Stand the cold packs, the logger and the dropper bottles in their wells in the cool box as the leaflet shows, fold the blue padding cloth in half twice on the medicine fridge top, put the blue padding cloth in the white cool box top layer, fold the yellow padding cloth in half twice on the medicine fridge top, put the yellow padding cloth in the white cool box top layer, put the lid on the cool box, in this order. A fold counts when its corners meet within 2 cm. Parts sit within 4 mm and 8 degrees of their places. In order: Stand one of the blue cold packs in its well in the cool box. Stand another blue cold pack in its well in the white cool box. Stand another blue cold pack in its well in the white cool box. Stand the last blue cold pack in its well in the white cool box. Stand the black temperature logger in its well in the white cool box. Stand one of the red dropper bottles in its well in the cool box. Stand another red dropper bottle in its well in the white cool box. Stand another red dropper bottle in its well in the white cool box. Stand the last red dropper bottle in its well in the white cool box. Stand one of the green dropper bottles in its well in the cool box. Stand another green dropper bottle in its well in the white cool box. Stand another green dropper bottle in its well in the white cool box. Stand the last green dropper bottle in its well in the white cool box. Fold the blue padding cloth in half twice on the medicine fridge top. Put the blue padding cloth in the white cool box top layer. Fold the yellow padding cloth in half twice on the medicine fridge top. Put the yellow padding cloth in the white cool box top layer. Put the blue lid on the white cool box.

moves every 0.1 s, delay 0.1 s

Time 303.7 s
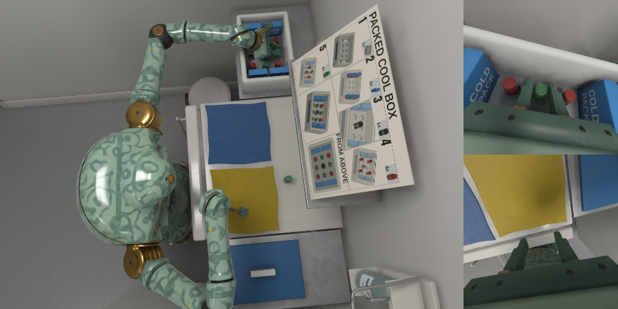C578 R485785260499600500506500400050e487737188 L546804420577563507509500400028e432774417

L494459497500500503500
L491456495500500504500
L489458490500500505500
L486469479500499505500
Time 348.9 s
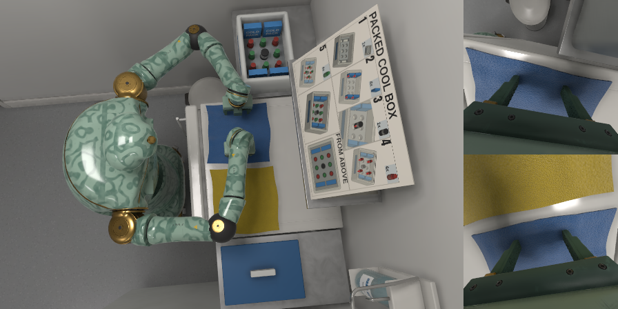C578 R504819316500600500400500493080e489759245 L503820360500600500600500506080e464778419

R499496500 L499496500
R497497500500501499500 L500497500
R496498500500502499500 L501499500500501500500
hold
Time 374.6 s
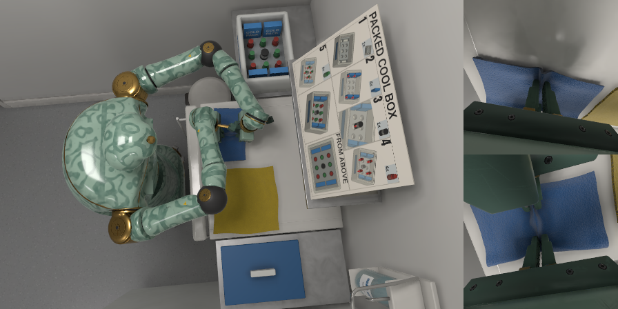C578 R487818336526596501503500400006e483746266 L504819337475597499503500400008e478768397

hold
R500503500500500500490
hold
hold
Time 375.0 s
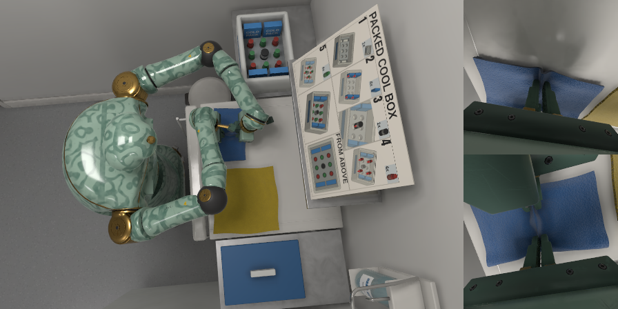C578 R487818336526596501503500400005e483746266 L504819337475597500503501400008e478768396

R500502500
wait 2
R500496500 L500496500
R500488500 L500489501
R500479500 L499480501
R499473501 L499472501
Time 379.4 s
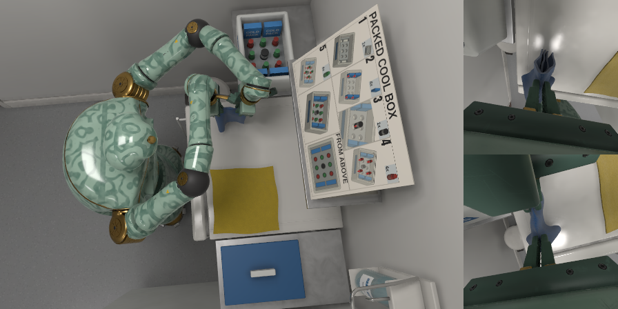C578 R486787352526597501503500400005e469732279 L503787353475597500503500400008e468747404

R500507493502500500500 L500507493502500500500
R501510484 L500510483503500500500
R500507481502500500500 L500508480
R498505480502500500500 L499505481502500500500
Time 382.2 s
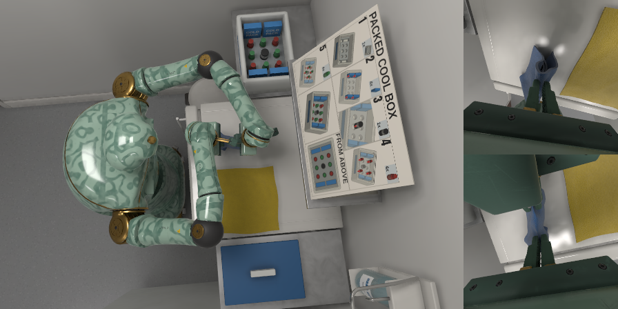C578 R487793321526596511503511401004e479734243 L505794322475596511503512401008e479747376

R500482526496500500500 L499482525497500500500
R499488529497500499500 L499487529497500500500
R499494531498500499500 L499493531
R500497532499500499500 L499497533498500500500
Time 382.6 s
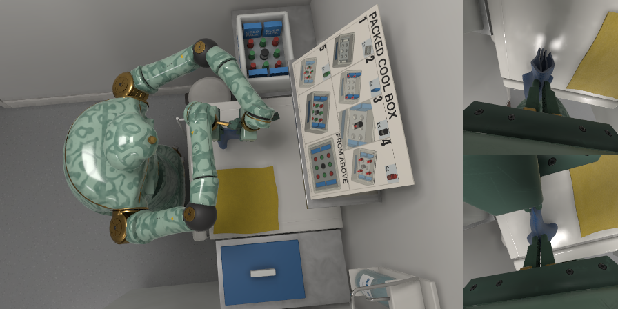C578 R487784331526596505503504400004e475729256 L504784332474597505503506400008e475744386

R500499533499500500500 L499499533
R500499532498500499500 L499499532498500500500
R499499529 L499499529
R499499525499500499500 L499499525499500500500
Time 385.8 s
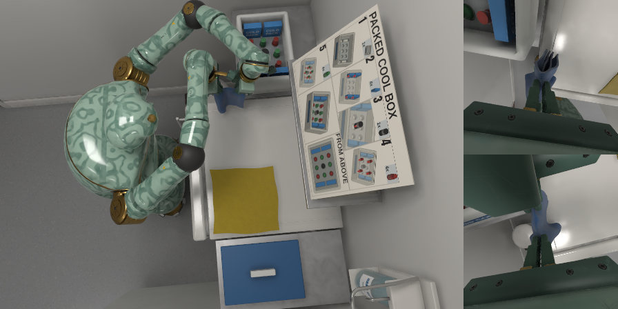C578 R486783369526596501503501400004e466731296 L502783370475597500503501400008e466744419

hold
hold
hold
hold
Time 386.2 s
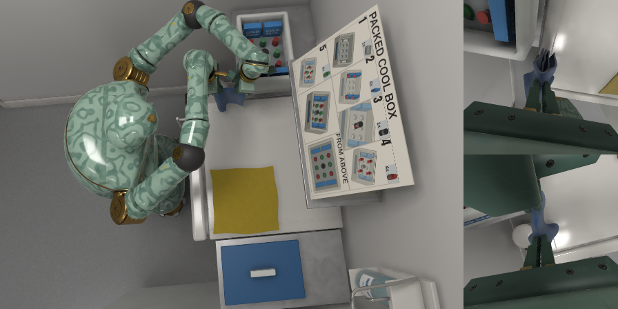C578 R486783369526596501503501400004e466731296 L502783370475597500503501400008e466744419

hold
hold
hold
hold
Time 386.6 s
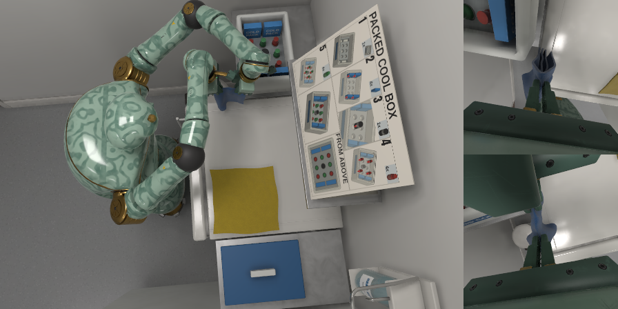C578 R486783369526596501503501400004e466731296 L502783370475597500503501400008e466744419

hold
hold
hold
hold
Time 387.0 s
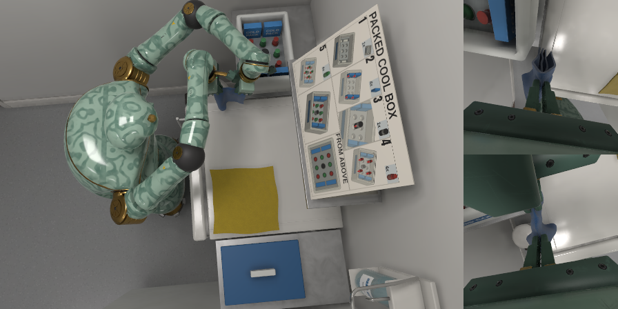C578 R486783369526596501503501400004e466731296 L502783370475597500503501400008e466744419

hold
hold
hold
hold
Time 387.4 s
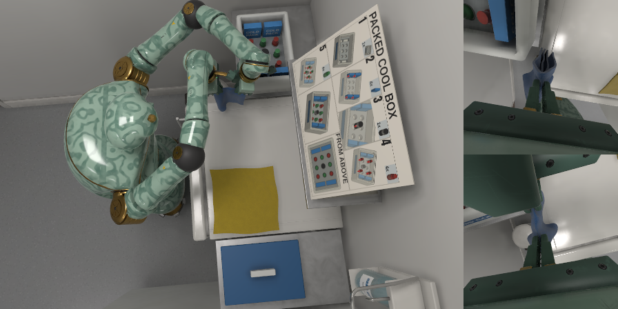C578 R486783369526596501503501400004e466731296 L502783370475597500503501400008e466744419

hold
hold
hold
R498504497 L499504497
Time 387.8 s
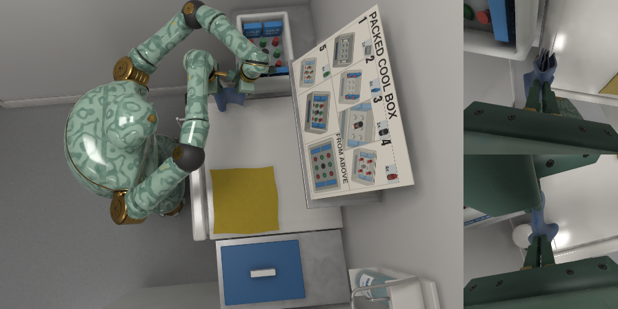C578 R486783369526596501503501400004e466731296 L502783370475597500503501400008e466744419

R497508495 L499509495
R498513491501500500500 L500514491501500500500
R499516488 L500516489
R500516484501500500500 L500515485501500500500
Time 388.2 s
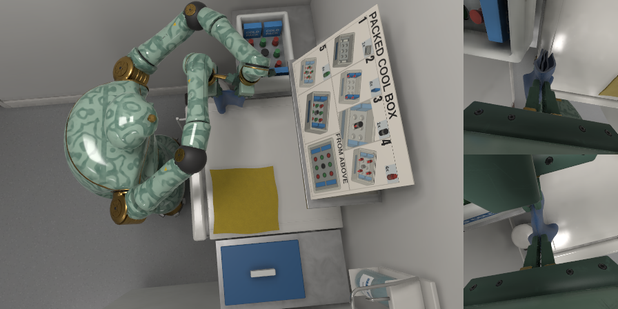C578 R485786367527596502503501400004e468732293 L502787368474597501503502400008e468746419

R500512483502500500500 L499512482501500500500
R499510481 L499510480502500500500
R499509480502500501500 L499509480502500500500
R499509479502500501500 L499508480502500500500
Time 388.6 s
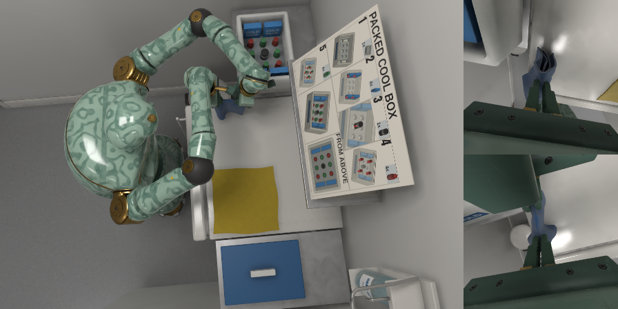C578 R485792360527596504503504400004e473733285 L503793361474597503503504400008e472749414

R499509480502500500500 L500509480502500499500
R499509480502500500500 L500510480502500499500
R499510481502500500500 L499510481502500500500
R499511481502500500500 L499510481502500500500
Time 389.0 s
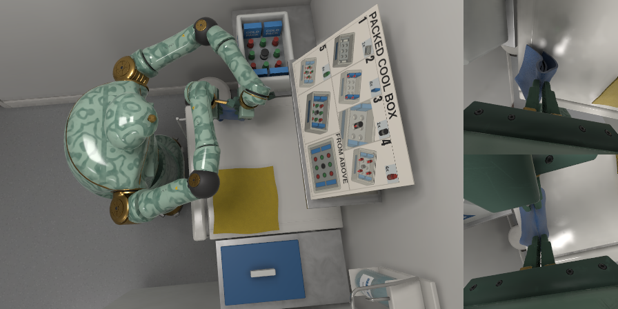C578 R486796352526596507503507400004e477735276 L503797352475597506503507400008e475751407

R499511481502500500500 L500511481503500500500
R499511481502500500500 L500511481
R499511481502500501500 L500511482502500499500
R499511482502500501500 L499511482503500499500
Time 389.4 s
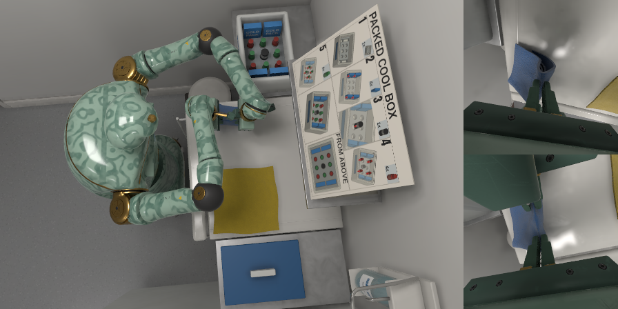C578 R486801345527596510503510401004e480737267 L503801345474596509503510401008e479754399

R500511482503500500500 L499512482503500500500
R500511481503500500500 L499511481503500500500
R499511481503500500500 L500511481
R499511481 L500511481502500500500
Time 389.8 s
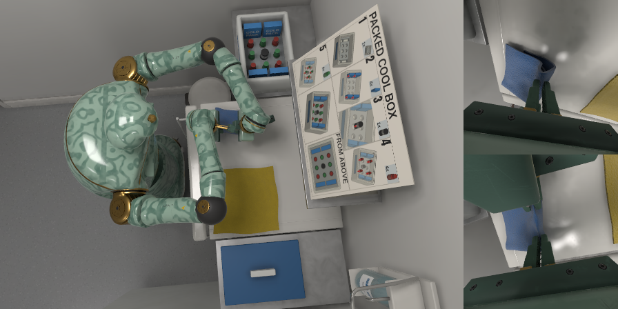C578 R486806336526595514503514401004e482741257 L503807337474596513503514401007e481756391

R499511481502500500500 L500510481503500500500
R499510481503500500500 L499509481503500499500
R499509480503500500500 L499509480502500499500
R499507479 L500508480502500500500
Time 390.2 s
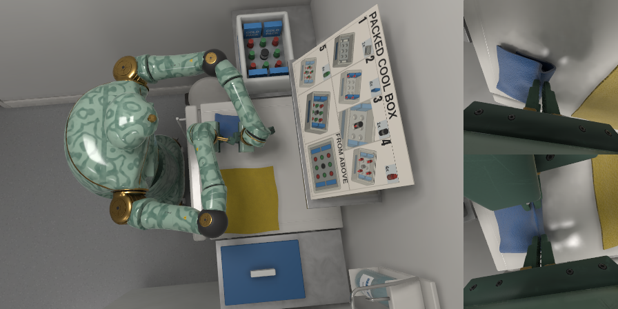C578 R486811328526595518503518402004e483744248 L504811329474595517503518402007e482758382

R500506479501500500500 L500507480
R500505481501500500500 L500505481501500499500
R499503484 L500503483501500499500
R499502488501500500500 L499502487
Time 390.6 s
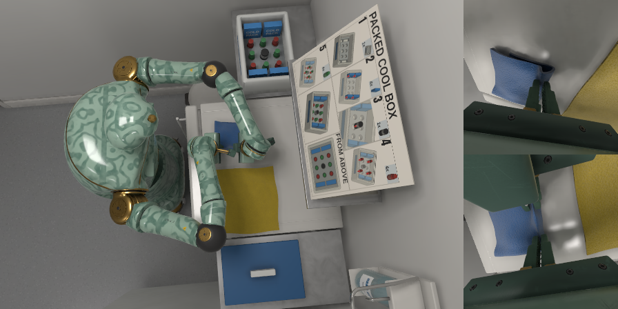C578 R487814319526594520503520402004e482747238 L504815320474595519503520402007e482760372

R499501492 L499501492
R500500496 L500500496
hold
hold
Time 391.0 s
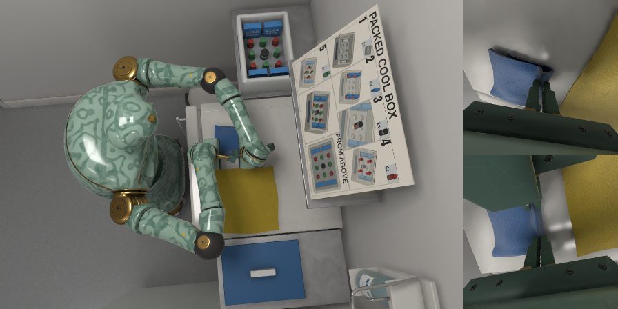C578 R487815315526594521503521402004e481748233 L504815316474595519503521402007e481761367

hold
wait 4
R499500498500500500510 L500500498500500500510
R499501496499500500518 L500500496499500500515
R500501495497500500500 L499501495497500500500
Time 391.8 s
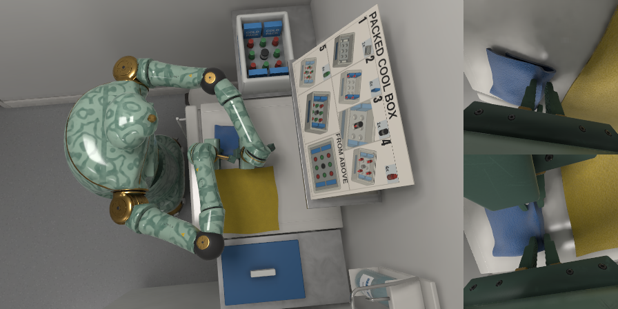C578 R487815315526594520503520402022e480748233 L504815316474595519503521402022e481761367

R500501495495500500508 L499501495495500500508
R499501495494501500500 L499501495494500500500
R499501494493501500500 L499501494493500500500
R500501493493500500500 L499500493493500500500
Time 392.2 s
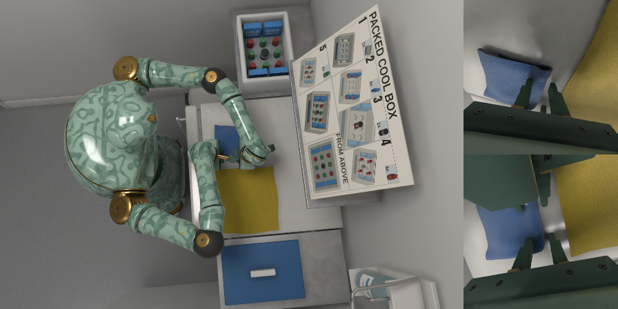C578 R487815312526596513502513401030e480746235 L504816313474596512503513401030e482762368

R500500492493500500500 L500500493493500500500
R500500492494500500500 L500500492494500500500
R499500492495500500500 L499500491495500500500
R499500493496500500500 L499500492496500500500
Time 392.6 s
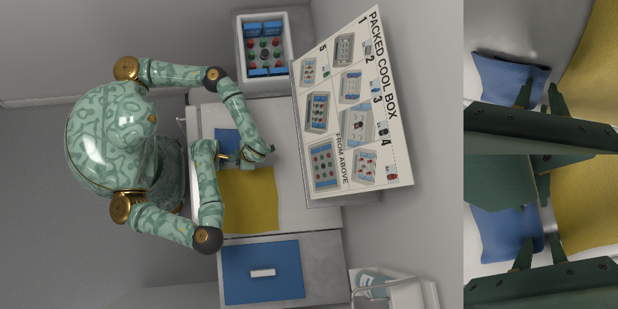C578 R487816309526596504503504400030e480743237 L505816310474597503503504400030e483765371

R499499494497500500500 L499500494497500500500
R499499496498500500500 L499500496
hold
hold
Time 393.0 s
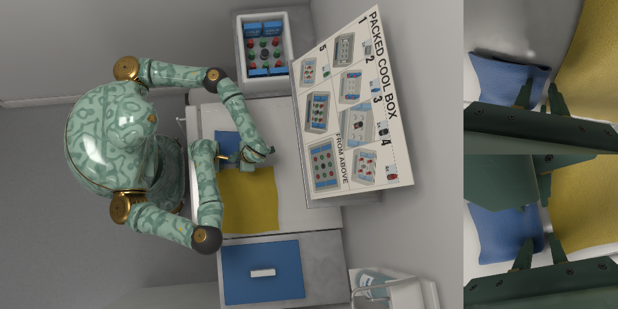C578 R487816307526597501503501400030e479742237 L504816308474597500503501400030e483766370

R500500500
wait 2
R499501502 L500500503
R500501505 L499500505499500500500
R500500508 L499500508e502505511
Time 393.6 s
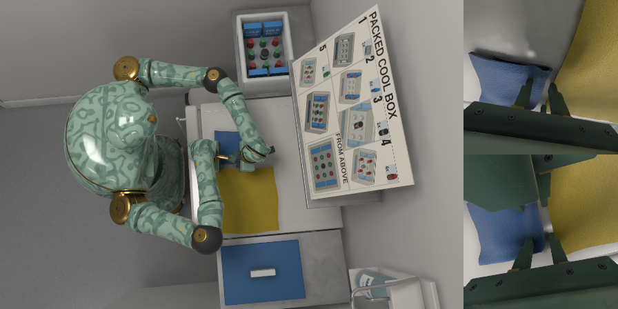C578 R487816307526597501503500400030e479742238 L504816308474597500503501400030e483766371

R499500511 L499500511
R499500514 L500500514
R500500516500499499500 L500500516
R500500517 L499500517
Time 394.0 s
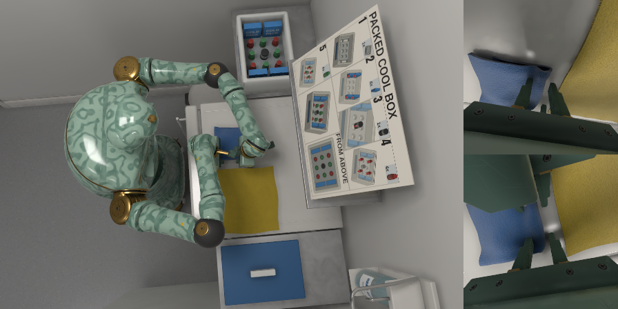C578 R487816312526597501503500400030e481742242 L504816313475597499503500400030e484767376

R499500517 L499500517
R499499516 L499500517
R499499516 L500500516
R500500515 L500500515
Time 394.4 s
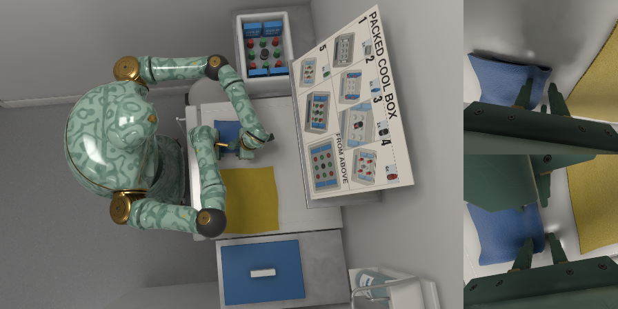C578 R487816319527596501503500400030e482742249 L504817320475597499503500400030e484767383

R500500513 L500500513
R499500509 L499500509
R499500506500500500500 L499499506
hold
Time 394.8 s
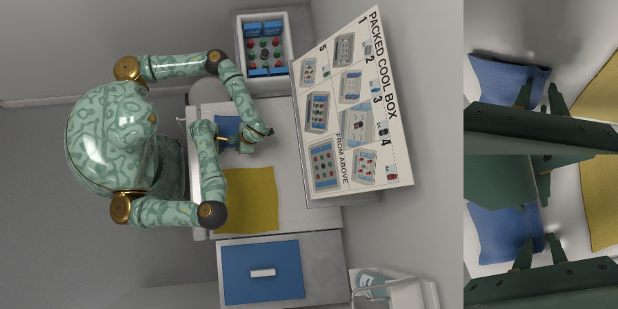C578 R486816324527596501503500400030e483742255 L504817325474597499503500400030e483767388

R500498501 L500499501
R500492500 L500493500
R500485501 L499485501
R499481509 L499480509
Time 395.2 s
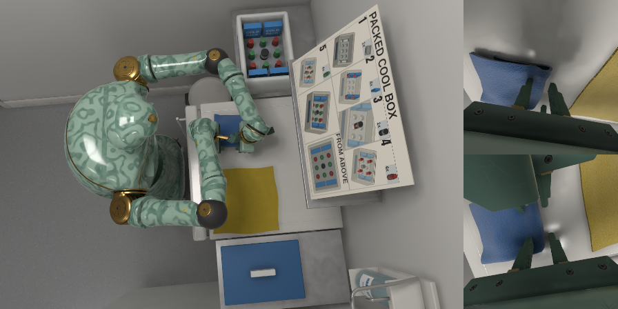C578 R487814325527596501503500400030e483741255 L504815326474597499503500400030e483767389

R499480519500500500506 L499480519500501500506
R499486531 L499486531
R499493537 L499493538500500500500
R499499539 L499499539
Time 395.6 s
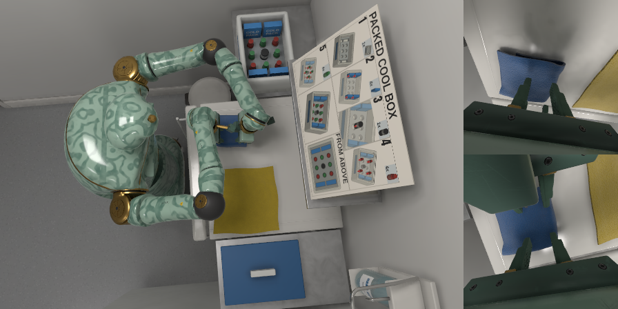C578 R486807334526597501503500400036e481738262 L504808335475597500502500400036e481762395

R499501536 L499501535
R499502528 L499502528
R499502520 L499502520
R499501512 L499501512
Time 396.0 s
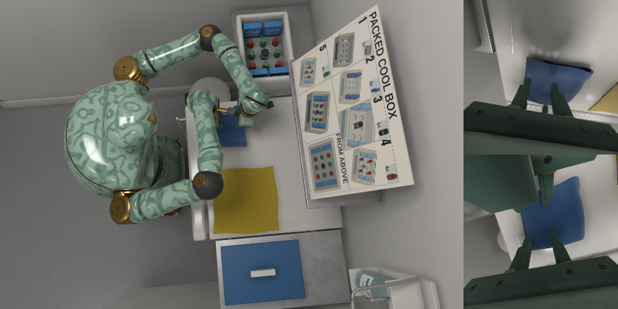C578 R486808347526597500503500400036e480739276 L503808348475597499503500400036e478761408

R499500507 L499500507
R499500503
hold
hold
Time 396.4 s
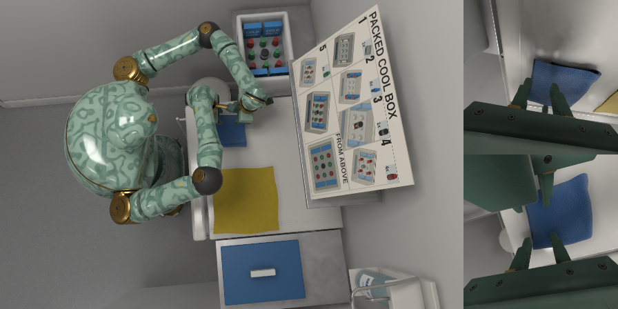C578 R485808351526597501503500400036e479740280 L503809351475597500502500400036e477761411

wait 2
R499502500499500500493 L500502500499500500493
R499505501498500500500 L500505500498500500500
R499507502497500500500 L500508500497500500500
R498509503497500500500 L501509499497499500500
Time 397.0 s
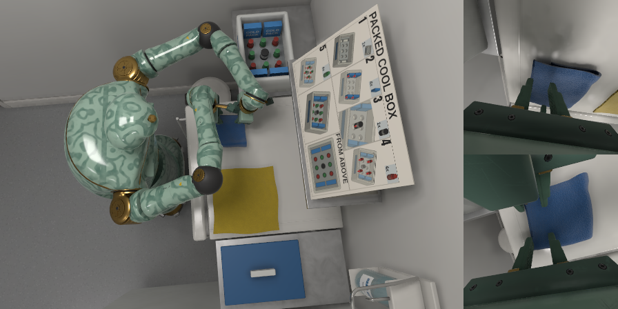C578 R485809351526597500503499400029e479740280 L503810351475597498502499400029e477762411

R498509503497500500500 L501509499497499500500
R499508502497500499500 L501509500497500500500
R499505501 L500506500497500500500
R498503501499500500500 L500504499
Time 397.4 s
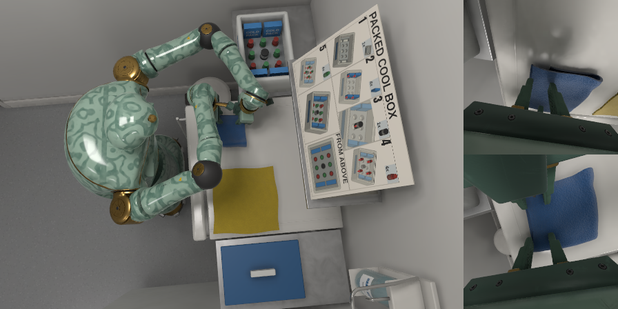C578 R485813352526596495503494400029e478742285 L504814351474597494503495400029e476766413

hold
hold
hold
R500500500
R500501500 L499501500
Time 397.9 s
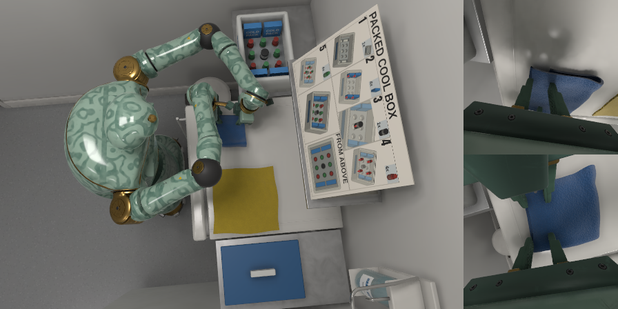C578 R485814352526596494503493400029e478742286 L504815351475596492503493400029e476767414

R500502500 L498502500
R500502500 L498502500
R500502499 L499502500
R500502499 L499503500
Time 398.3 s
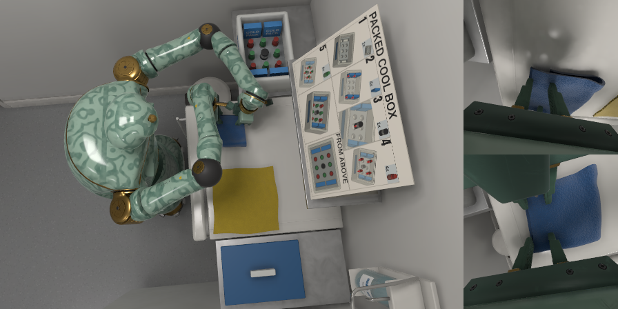C578 R485815352526596494503493400029e479742286 L503816351475596492503493400029e476768414

R500502499
R500502500 L499502500
R500502500
L499501499
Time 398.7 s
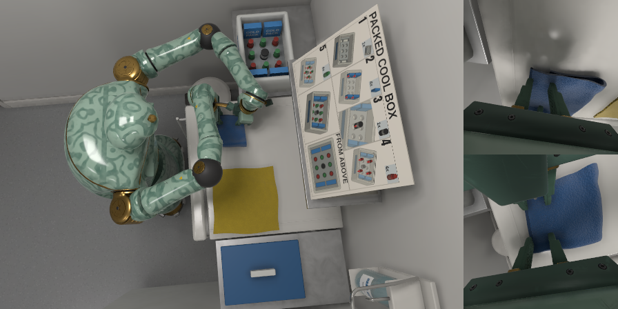C578 R485816352526596494503493400029e479743286 L503817351475596492503493400029e476768414

R500501500 L499501499
R500501500
L499501500
R500501499 L499502500
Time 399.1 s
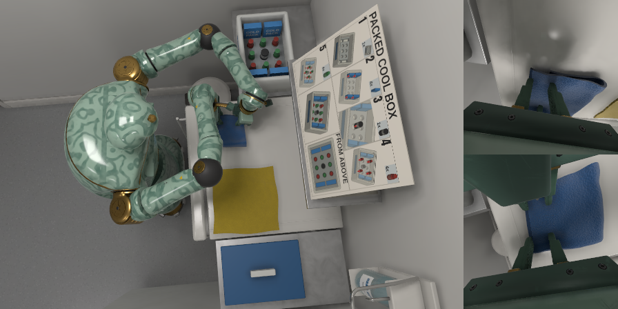C578 R485817352526596494503493400029e479743286 L503817351475596492503493400029e476769414

R500501499500500500493 L499502500500500500493
R500501500
R500501500
hold
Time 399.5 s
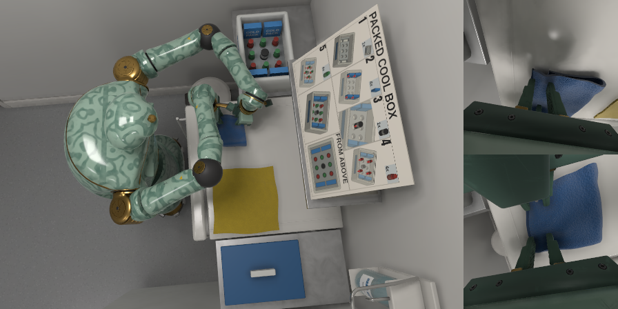C578 R485817352526596494503493400023e479743286 L503818351475596492503493400023e476769414

R500502500500500500495 L499502500500500500495
hold
hold
hold
R500501501501500500494 L499502501501500501493
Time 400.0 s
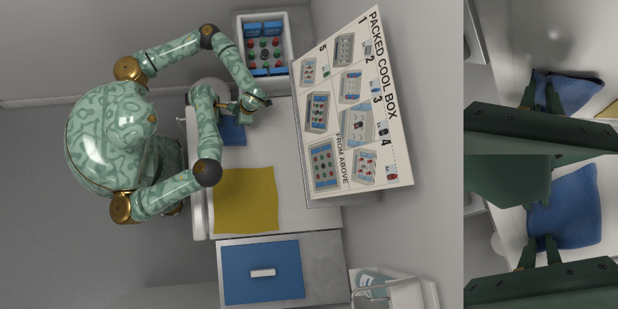C578 R485817352526596494503493400018e479744286 L503818351475596492503492400019e476769414

hold
R500502500500500500500 L499502500
hold
R500501500500500500493 L499502500500500500493
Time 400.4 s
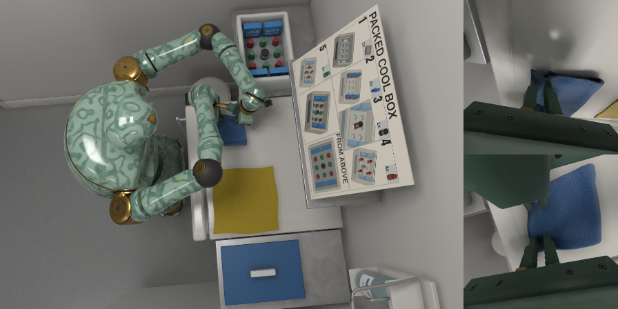C578 R486817352526596494503493400013e479744286 L503818351474596492504493400013e476769414

R500502500500500500493 L499502500500500500493
R500502500
hold
hold
R500502500500500500490 L500502501500500500490
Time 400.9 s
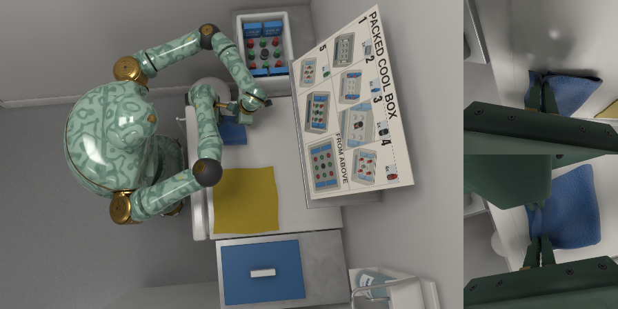C578 R486817352527596494503493400006e479744286 L503818351474596492504493400005e476769414

hold
hold
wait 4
R500498500 L499499500
R500494499 L499495500
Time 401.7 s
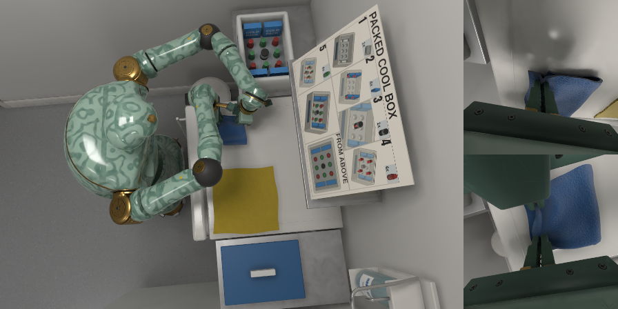C578 R486817352527596494503493400004e479744286 L503818351474596492504492400004e476769414

R500490498 L500490499
R500486498501500500500 L500486498
R499484497 L499484496501500500500
R499484496502500500500 L499484495502500500500
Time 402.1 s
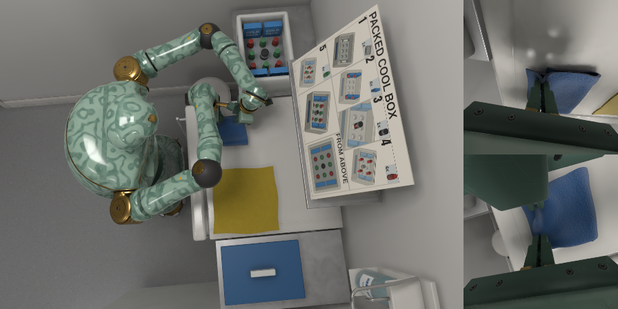C578 R486814351526596494503493400004e478741285 L503815351474596492504493400004e476767414

R500485494503500500500 L499485494503500500500
R500486492504500500500 L500486493504500500500
R500487491504500500500 L500488491504500500500
R499489490504500500500 L500489490504500500500
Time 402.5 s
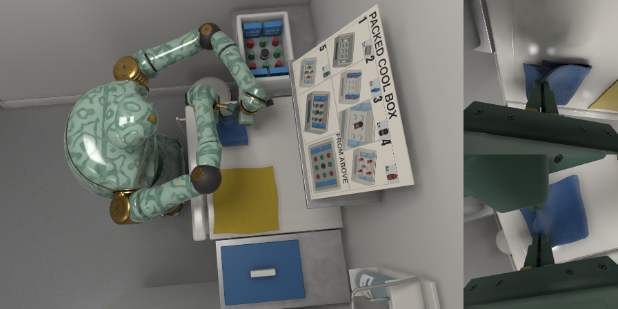C578 R486808349526596497503496400004e478738279 L503809349474596495504496400004e477762410

R499492489504500500500 L499491489504500500500
R500494488504500500500 L499493487505500500500
R500496488503500501500 L500496487504500500500
R500497489503500501500 L500497489503500499500
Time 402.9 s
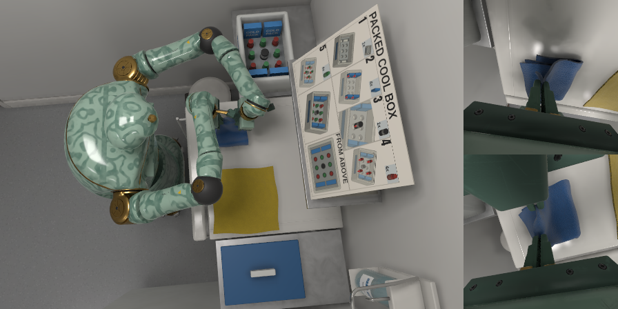C578 R486804344527596504503503400004e479737271 L503804343474596502504503400004e479757403

R500498492 L500499493502500499500
R499499494502500500500 L499499495502500500500
L499499497
hold
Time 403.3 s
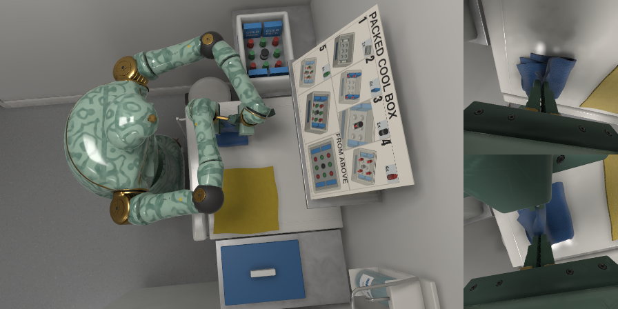C578 R486803341526596507503506400004e480737266 L503804340474597505503506400004e480756398

hold
hold
R499502502 L500502502
R499505505500501499500 L500505505
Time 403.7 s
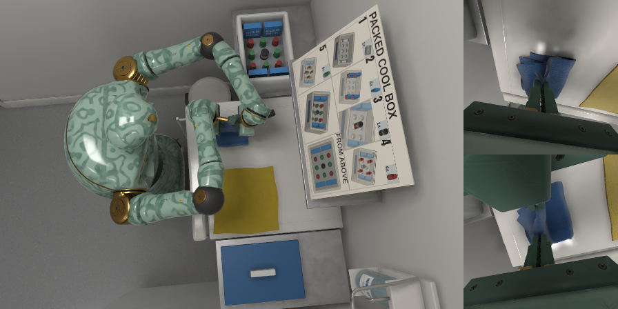C578 R486803340526596508503507400004e480737265 L503803340474596505504507400004e480756397

R499508509 L499508509501500500500
R499509511501500499500 L499509511
R499510511 L499510511
R499511510 L499510510501500500500
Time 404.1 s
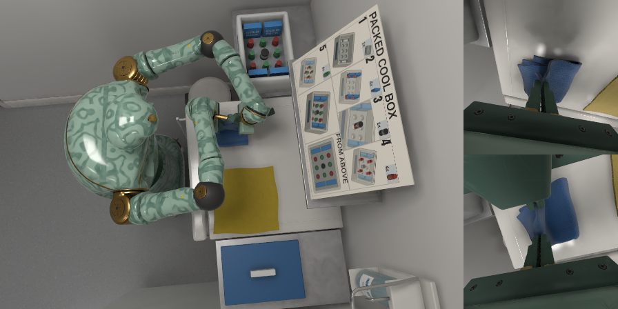C578 R486806344527596508502507400004e481739269 L503806343474596506504507400004e479757400

R499511509501500500500 L500511510
R499512509502500500500 L500512509501500500500
R500513507 L500513507502500500500
R500513506 L499513506
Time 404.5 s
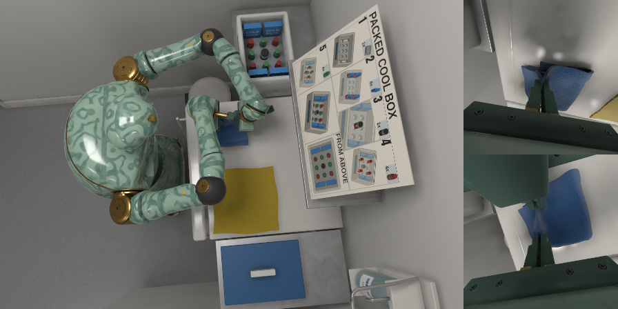C578 R486810347527596509502508400004e482742273 L503811346474596507504508400004e479760404

R499510508501500500500 L499510508
R499508511 L499507511
R499504514 L500504514
R500502515 L500502515
